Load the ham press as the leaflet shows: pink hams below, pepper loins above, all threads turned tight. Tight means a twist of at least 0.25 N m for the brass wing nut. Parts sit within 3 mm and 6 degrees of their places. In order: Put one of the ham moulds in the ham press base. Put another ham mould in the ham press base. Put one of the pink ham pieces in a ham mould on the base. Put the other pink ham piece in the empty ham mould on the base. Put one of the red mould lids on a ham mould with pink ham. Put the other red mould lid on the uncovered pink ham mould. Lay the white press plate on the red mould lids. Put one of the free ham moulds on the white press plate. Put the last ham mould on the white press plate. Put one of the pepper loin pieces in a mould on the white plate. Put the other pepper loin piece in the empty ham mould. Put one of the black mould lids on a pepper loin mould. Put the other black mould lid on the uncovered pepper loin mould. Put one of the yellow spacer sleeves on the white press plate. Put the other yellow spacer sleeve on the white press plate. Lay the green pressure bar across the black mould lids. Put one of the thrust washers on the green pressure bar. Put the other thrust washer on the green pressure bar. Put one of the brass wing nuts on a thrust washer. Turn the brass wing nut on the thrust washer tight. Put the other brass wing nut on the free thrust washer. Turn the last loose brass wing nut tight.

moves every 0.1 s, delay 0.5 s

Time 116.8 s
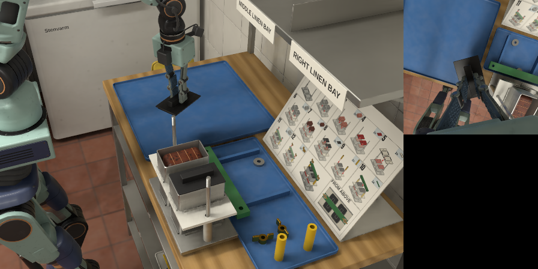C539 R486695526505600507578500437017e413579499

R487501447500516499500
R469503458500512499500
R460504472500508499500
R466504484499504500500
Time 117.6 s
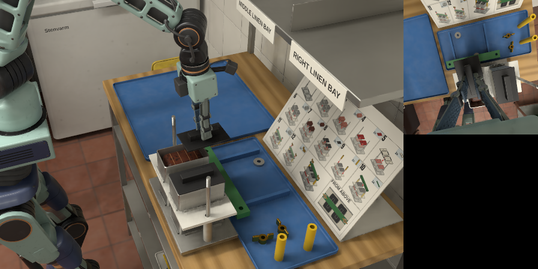C539 R495692483511599505539500408017e410579490

R501500500
hold
hold
hold
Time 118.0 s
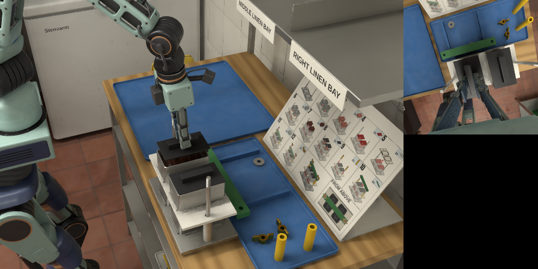C539 R487693480510599504537500407017e406577490

R500507500
R500513500501500501500
R500513500
R500510500500500500500
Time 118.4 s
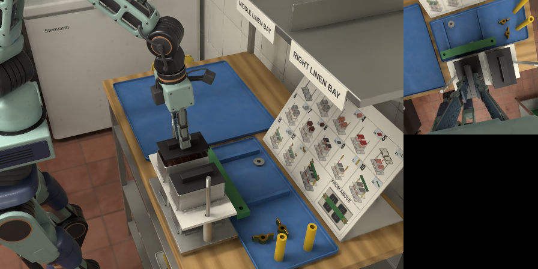C539 R487693480510599504537500407017e407578490

R500505500
hold
R500500500
hold
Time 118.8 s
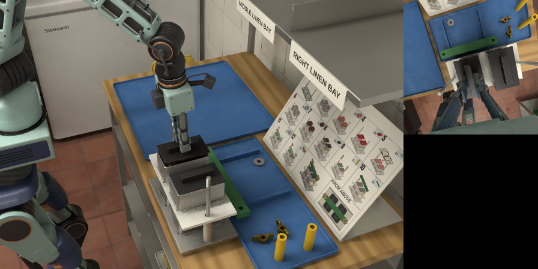C539 R487698480509599505537501407017e409579489

hold
hold
hold
hold
hold
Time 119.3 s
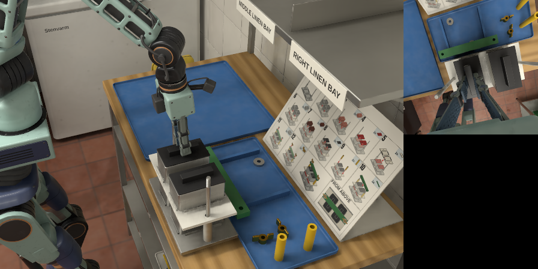C539 R487699480510599504537500407017e410579489

R499501500500500500511
hold
R500500500
hold
R500494500
R500485500500501500500
R508477493499505499500
R522473481499511498500
